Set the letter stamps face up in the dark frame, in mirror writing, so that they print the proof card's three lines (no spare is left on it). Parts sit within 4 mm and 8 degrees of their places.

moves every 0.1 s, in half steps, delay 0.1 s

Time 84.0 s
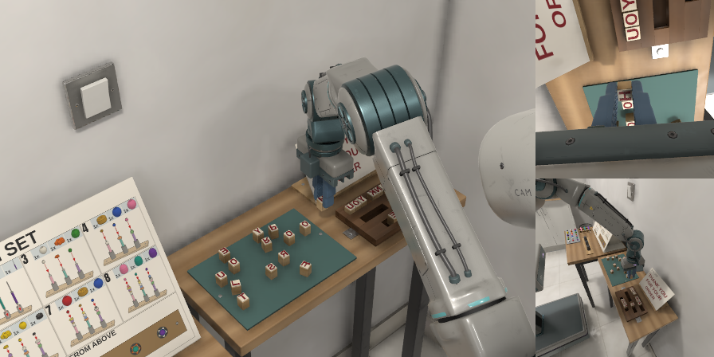C540 R522750531500600500557500418016e534648457

R588500557500494500500
R586500557
R583502556502496499500
R577506552502496499500
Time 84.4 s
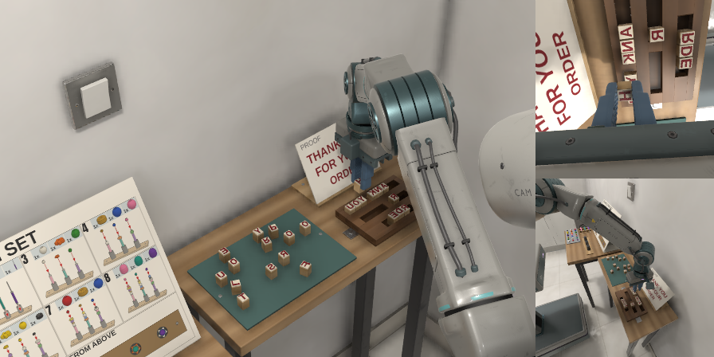C540 R539750541500600500560500420016e542654462

R560514539500496500500
R540522526500496500500
R519526512
R506522504
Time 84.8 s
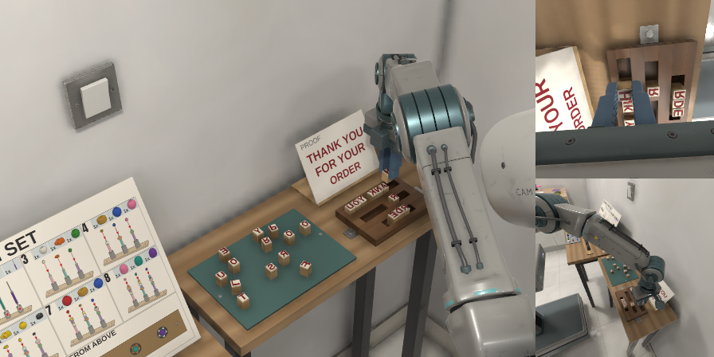C540 R552753550500600500562500422016e550663468

R500514500
hold
R499500498
hold
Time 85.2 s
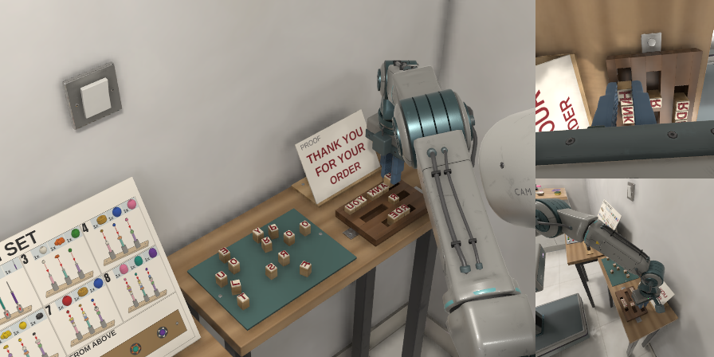C540 R553756550500600500562500422016e550665469

R500500500
R500504500
R500508500
R500510500
